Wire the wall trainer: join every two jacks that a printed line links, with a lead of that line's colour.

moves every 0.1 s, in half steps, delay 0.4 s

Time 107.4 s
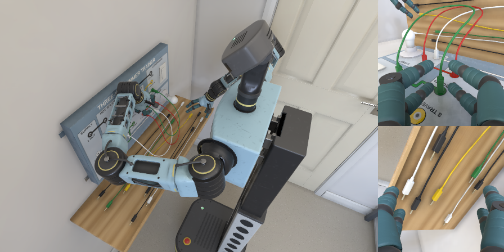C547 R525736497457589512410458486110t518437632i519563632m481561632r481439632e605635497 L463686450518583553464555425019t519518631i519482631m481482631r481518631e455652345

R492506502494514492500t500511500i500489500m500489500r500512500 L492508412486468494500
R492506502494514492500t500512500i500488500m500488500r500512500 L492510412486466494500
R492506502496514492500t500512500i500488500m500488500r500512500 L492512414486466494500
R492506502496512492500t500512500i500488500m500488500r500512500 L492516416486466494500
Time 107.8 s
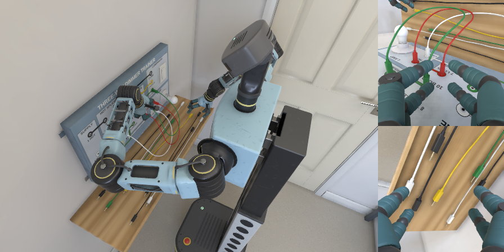C547 R524737497460591512409460490083t518451631i519551631m481548631r481452631e604636498 L462687441513585551474553419020t519518631i519482631m481482631r481518631e454652337

R492506502496512492500t500512500i500488500m500488500r500512500 L490520416486466494500
R492506504494514492500t500512500i500488500m500488500r500512500 L488524418484466492500e507490442
R490506504494514492500t500506500i500488500m500494500r500505500 L488528422484466492500e509494446
R492506504494514490500t500506500i500494500m500494500r500505500 L486532426486468492500e511494450
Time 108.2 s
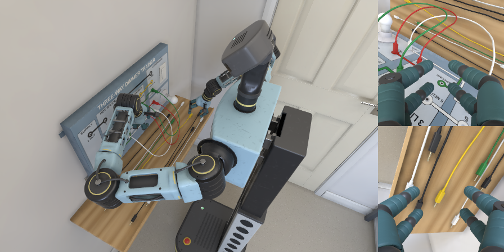C547 R523738498465593512406465499056t518465631i519537631m481534631r481466631e601638499 L460688427507588547492547412020t519518631i519482631m481482631r481518631e454652325

R492506504494514490500i500494500 L486538430486468494500e513500454
R490506502494514490500t500507498i500491497m500489497r500511497 L484544432486468494500e515504458
R490506504494514492500t500501500i500497500m500499500r500502500 L484548436486466494500
R490508504494514492500 L482554440486466494500
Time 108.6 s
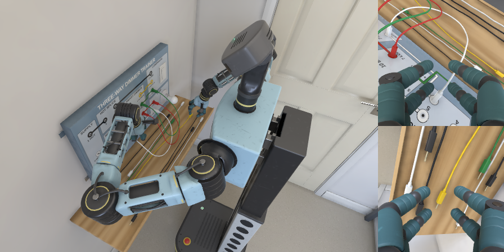C547 R522740498470595511405469507029t518479631i519524631m481522631r481479631e598641500 L458692413502591541512540409020t519518631i519482631m481482631r481518631e455651315

R490508504494514492500i500502501m500503501 L479558445486466494500
R490508504494514490500 L479562449486466494500
R490508504494516490500 L479564455486466494500
R490508504494516490500r500499500 L481568460486466494500
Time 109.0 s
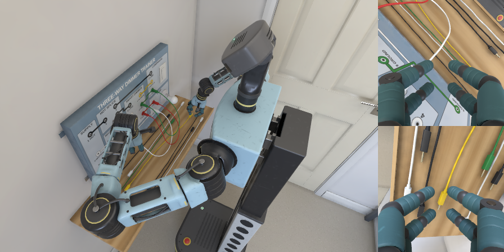C547 R520741499477597510404475516015t518484630i519516630m481515630r481485630e595643501 L455699402499594534530532410020t519518631i519482631m481482631r481518631e458651307

R490508504494514492500 L481570468486466494500
R490506504494514492500 L483574472486468494500
R490506504494514492500 L483576478486468496500
R492508506494514490500 L482576482486466496500
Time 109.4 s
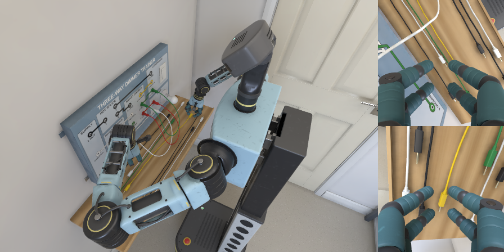C547 R518742500483598508405481525019t518482631i519518631m481517631r481483631e591645502 L451710394497597526549524416020t519518631i519482631m481482631r481518631e460654303

R490508504494514490500 L484574490486466496500
R490508504494514490500 L486574494486466494500
R490508504494514492500 L490572500486466494500e495526542
R492508504494514492500 L492570506488466494500
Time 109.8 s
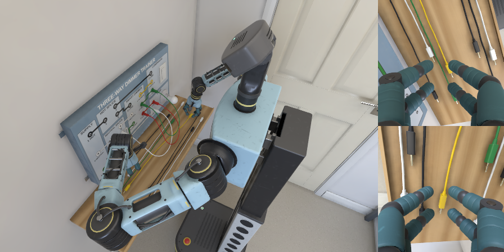C547 R517744501488599506407487533019t518482631i519518631m481517631r481482631e587648503 L448722388496598517565515425020t519518631i519482631m481482631r481518631e461657304

R492506504496514492500 L496564510488470496500
R494504504496512492500 L498556512490472496500
R494504502 L500542510492480498500
R498502500498506496500 L500528506494486500500
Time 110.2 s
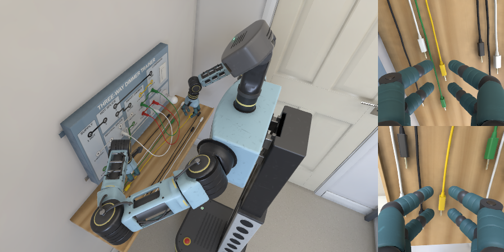C547 R515746502495600503409494542019t518482631i519518631m481517631r481482631e582651503 L445736387498600507580506441020t519518631i519482631m481482631r481518631e460663311

R498500500 L500514502496492500500
hold
hold
hold
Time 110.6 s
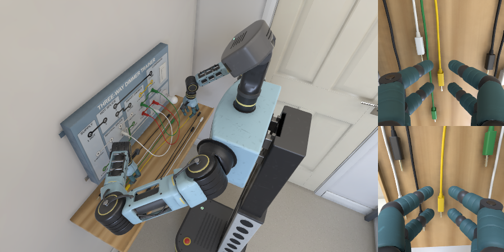C547 R514747503499600501412499548019t518482631i519518631m481517631r481482631e580652503 L444745389500600501588500453020t519518631i519482631m481482631r481518631e460667318

hold
hold
L502498500
R504498498 L504498500
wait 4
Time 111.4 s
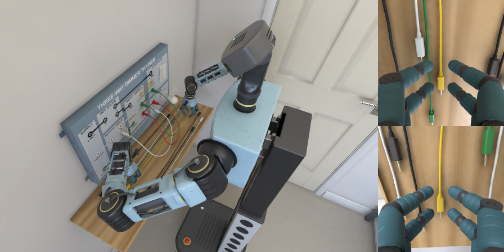C547 R513747503500600500413500549019t518482631i519518631m481517631r481482631e579652503 L444747390500600499590500456020t519518631i519482631m481482631r481518631e460668319

R502520496496500502500 L498506494502500500500t500497499i500504499m500504499r500496499
R502538494494498504500 L496512490504498498500t500490497i500515495m500514495r500486495
R502548492 L494522486506498498500t500495499i500508498m500507498r500493498
R502542494 L492530484508496498500t500489496i500516493m500516493r500484493
R502526496 L494534486506498498500t500505502i500494503m500494503r500506503
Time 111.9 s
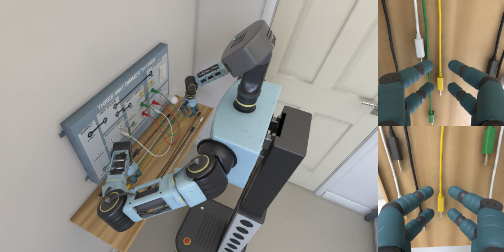C547 R514747503500600500413500549019t518482631i519518631m481517631r481482631e579653503 L445747390500600500590500456019t519517631i519482631m481482631r481518631e460668319

L496534490i500492503
Rm500501500 L500526496
L500518498
R500502500498500500500 L502510500
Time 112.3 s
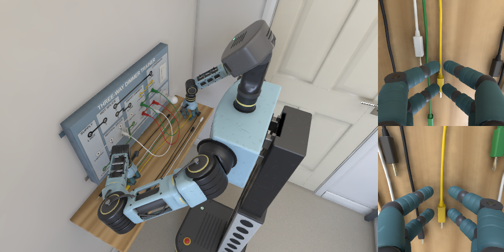C547 R514754502499600497412500548019t518482631i519518631m481517631r481482631e578656503 L443750388501600503590500457000t519508628i519495627m481494627r481506627e461669317

Lm500499500
hold
hold
Rt500505500i500495500m500496501r500504501 Lt500494499i500504500m500504500r500496500
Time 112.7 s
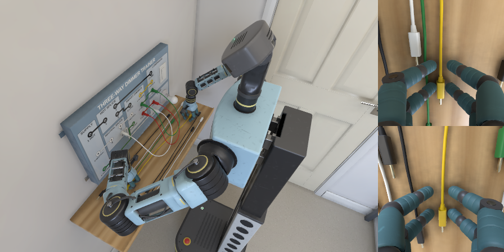C547 R514755502499600498412500548019t518482631i519518631m481518631r481482631e577656503 L443755387502600504590500457013t519515631i519486631m481485631r481515631e462671317

Lt500494499
Rt500506500i500495500m500496500r500505500 L502502500t500495500i500504500
Rt500506500i500495500m500494500r500506500 L500502500t500496500i500504500m500500501r500498500
Rt500506500i500495500m500494500r500507500 Lt500496500i500504500m500499500r500500499
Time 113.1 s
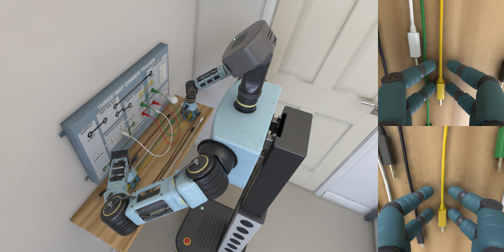C547 R514755502499600497412500548019t518482631i519518631m481517631r481482631e577656503 L443755387501600503590500457014t519515631i519485631m481485631r481514631e462671317

Rt500506500i500495500 Lt500495500i500504500r500500499
Rt500505500i500495500r500507499 Li500504500r500500499
Ri500495500m500499499r500502499 Lt500496500i500504500m500499500r500501500
Rt500504498i500495498m500492497r500509497 Lt500495500i500505500
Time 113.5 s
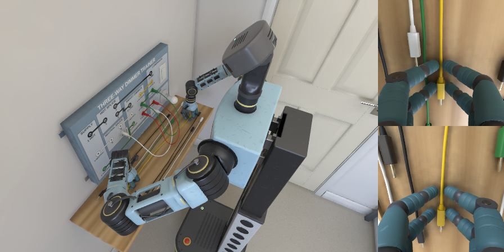C547 R514755502499600497412501548003t518491631i519511631m481512631r481485632e577656503 L443755387501600503590500457001t519508631i519491631m481487631r481513631e462671318

Rt500509496i500487494m500485494r500517494 Lt500494500i500506500
Rt500513493i500481490m500478490r500523490 Li500507499
Rt500513493i500480489m500478489r500524489 Lt500495497i500506497m500503499r500498499
Lt500489495i500515493m500511497r500489497
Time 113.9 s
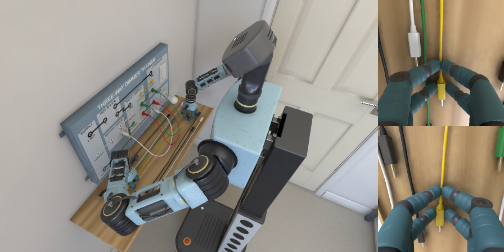C547 R514755502499600497412501548000t518494632i519508632m481511632r481486632e577656503 L443755387501600504590500457000t519506632i519492632m481487631r481514631e462671318

Lt500485492i500522489m500518493r500482493
Lt500484491i500524487m500519491r500481492
hold
R500502500
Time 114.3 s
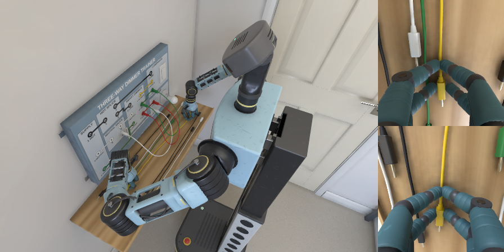C547 R514755502499600497412501548000t518496631i519507631m481509631r481487632e577656503 L443755387502600504590500457000t519504632i519492633m481488630r481513630e462671317

R500496500 L502494498
R500486500 L502486498
R500474498500500502500 L502472500
R500464498 L502466498
R502470496 L504472498
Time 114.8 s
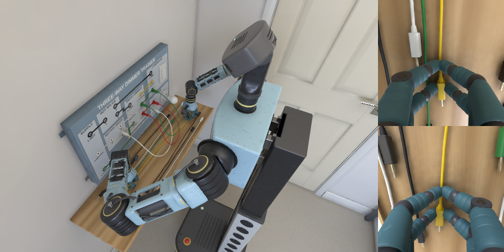C547 R514755502499600497412501548000t518496631i519507631m481509631r481487632e577656503 L443755387502600504590500457000t519503632i519493632m481489630r481512630e462671317

L502484498
hold
hold
hold
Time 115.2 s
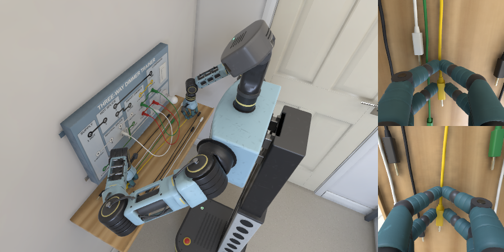C547 R514751502498600497412500548000t518496631i519507631m481510631r481487632e579654503 L443751387502600504590500457000t519503632i519493632m481489630r481512630e462670316

hold
hold
R504492494500496500500 L508490494502504500500
R506482486500490502500 L518480490504510502500
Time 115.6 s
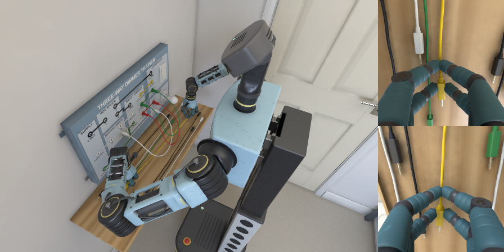C547 R514750502498600497412500548000t518496631i519507631m481510631r481487632e580653503 L443750388502600504590500457000t519503632i519493632m481489630r481512630e461669316

R511464474500480502500 L536462485508520504500
R515450460500470504500 L552448483512530506500e503472446
R519436452500462504500 L566434486516538506500e503466444
R519430448500456506500 L574426492516542506500
R515424448498454506500 L576422502516542504500
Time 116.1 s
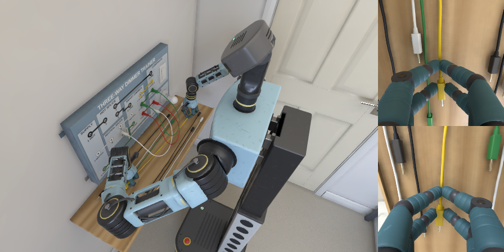C547 R514748501498600497411500546000t518496631i519507631m481510631r481487632e580653503 L445748387501600505589501454000t519503632i519493632m481489630r481512630e462668314

R513422450498454504500 L574420512516542504500
R507418452498454504500 L571418524518542504500
R503414456498454504500 L567416532518544506500
R499410458498454506500 L561416542518544506500
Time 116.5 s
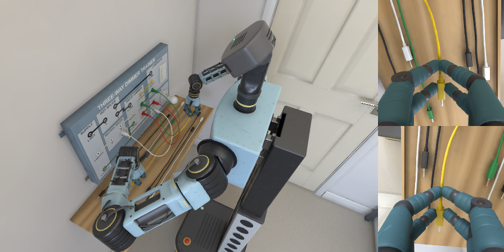C547 R517738494496600497403497525000t518496631i519507631m481510631r481487632e586648503 L455737385499599513577510437000t519503632i519493632m481489630r481512630e462663305

R493408464500454506500 L555416549516544506500
R485406468500454506500 L545416559516542506500
R479406471498454504500 L538418567518542504500
R471406473498454504500 L528420575518542506500e475482553
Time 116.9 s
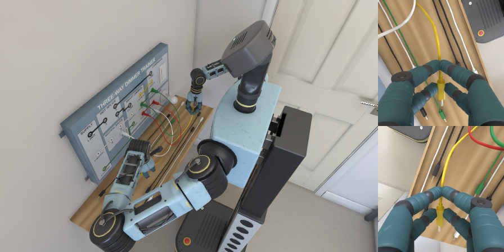C547 R518724486494600495400494499000t518496631i519507631m481510631r481487632e591643502 L467723390500597523559519422000t519503632i519493632m481489630r481512630e463660301

R463408475498454504500 L520422581518544506500e474482561
R455412479498454506500 L512426584518544506500e476482569
R448414481498454506500e446500513 L506428588518542506500e478482569
R442418483500454506500 L498432592518542506500
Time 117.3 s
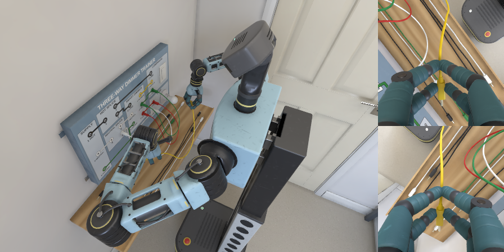C547 R516708481492599493404491473000t518496631i519507631m481510631r481487632e593640502 L474709400503595532537529412000t519503632i519493632m481489630r481512630e460658306

R438422482500454506500 L494434594518542506500
R432430484500454506500 L488438596520542507500
R428434484498454506500 L484440596520542507500
R424440482500456506500 L482444598520542507500
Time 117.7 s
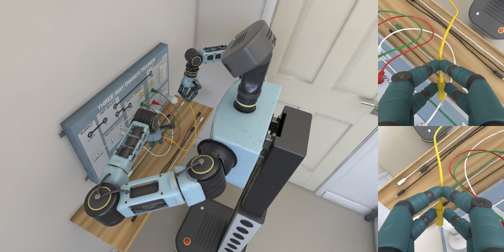C547 R507692477492599489417487446000t518496631i519507631m481510631r481487632e585640504 L476695417509591540510539409000t519503632i519493632m481489630r481512630e455654320

R422446482500456506500 L480446598518542506500
R424456482500458506500 L478450593518538506500
R430464482500462506500 L480458584516534506500
R446472485500472504500 L484468562514526506500
